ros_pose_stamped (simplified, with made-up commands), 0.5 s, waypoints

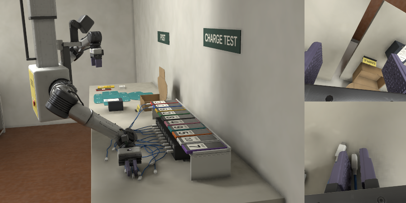R 193 -746 24, -20 -84 -50, -97 23 0, 17. L 330 207 347, 0 0 -100, 0 100 0, 94. Base. Camera -247 -1973 613, 39 89 -23, 91 -41 -3
right_pose: {position: {x: 0.1934, y: -0.7455, z: 0.0243}, orientation: {x: 0.536, y: -0.679, z: 0.311, w: 0.392}}
right_gripper: {position: 0.0167}
left_pose: {position: {x: 0.3302, y: 0.2067, z: 0.3472}, orientation: {x: 0.000, y: -1.000, z: 0.000, w: 0.000}}
left_gripper: {position: 0.0940}
base: {forward: 0.0000, left: 0.0000, turn_left: 0.000}

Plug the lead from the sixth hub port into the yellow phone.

right_pose: {position: {x: 0.1935, y: -0.7455, z: 0.0243}, orientation: {x: 0.536, y: -0.680, z: 0.311, w: 0.392}}
right_gripper: {position: 0.0000}
left_pose: {position: {x: 0.3303, y: 0.2067, z: 0.3473}, orientation: {x: 0.000, y: -1.000, z: 0.000, w: 0.000}}
base: {forward: 0.0002, left: -0.0001, turn_left: 0.000}
